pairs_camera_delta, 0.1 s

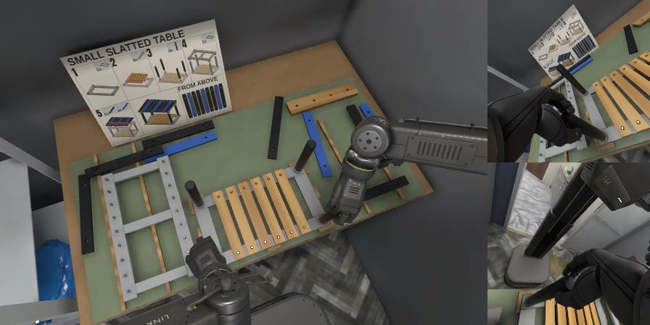R 230 108 658, -3 39 92, -24 89 -39, 28, tips 13 18 104, 20 59 105, 5 58 105, -8 34 55, -18 33 50. L -66 205 614, 1 39 92, 56 76 -33, 26, tips 13 -20 104, 20 -58 105, 6 -59 105, -8 -34 55, -18 -33 49. Base. Camera 847, 2 -38 -92

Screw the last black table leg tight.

R: position x=+1 y=-1 z=-1 rotation rx=+0.4 ry=-5.0 rz=-13.0 grip=-2 thumb thumb_x=-1 thumb_y=+3 thumb_z=+0 index index_x=+0 index_y=+0 index_z=+0 middle middle_x=+0 middle_y=+0 middle_z=+0 ring ring_x=+0 ring_y=+0 ring_z=+0 little little_x=+0 little_y=+0 little_z=+0 | L: position x=-4 y=-1 z=-1 rotation rx=+0.3 ry=-6.9 rz=-12.7 thumb thumb_x=+0 thumb_y=+0 thumb_z=+0 index index_x=+0 index_y=+0 index_z=+0 ring ring_x=+0 ring_y=+0 ring_z=-1 little little_x=+1 little_y=+0 little_z=-1 | base forward=+0 left=+0 turn_left=+0.0
